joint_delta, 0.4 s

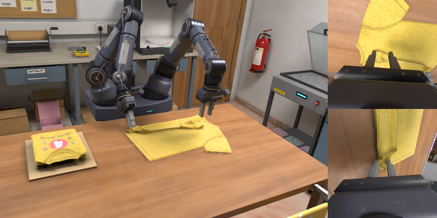R joints -76 50 -71 141 -46 -24 -25, 404 -133 29, 61 5 -79, 79 7 61, 24. L joints -18 43 -14 69 -9 77 15, 551 161 111, -9 -1 -100, 8 -100 0, 36. Torso joints 502. Base. Camera 1524 -568 672, -80 43 -42, 44 90 7

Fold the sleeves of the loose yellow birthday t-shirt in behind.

R501498501499498502500496
